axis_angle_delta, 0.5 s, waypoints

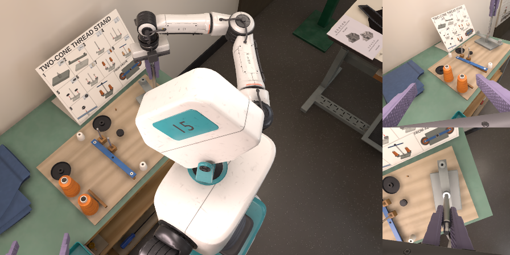R 482 -303 251, -1 0 -100, -63 -78 0, 15. L 366 375 317, 56 -63 -54, -75 -67 0, 128. Base. Camera -78 318 1334, 25 -41 -88, -84 -54 1

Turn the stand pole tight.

right position: 0.4 -0.2 0.0; rotation: -0.01 -0.01 -1.00 60.2; gripper: 0.6
left position: 0.1 0.0 -0.1; rotation: 0.23 0.97 -0.06 0.1
base: 0.0 0.0 0.0
